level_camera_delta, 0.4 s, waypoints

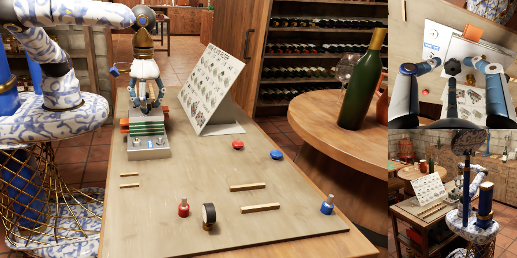R -138 321 794, 0 100 1, -1 -1 100, 50, tips 0 -33 146, 29 17 147, -29 17 147. Base. Camera 479, 2 45 89, 100 -4 0

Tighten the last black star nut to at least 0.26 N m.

R500501500500397500499t500500500i500500500m500500500 B500500500
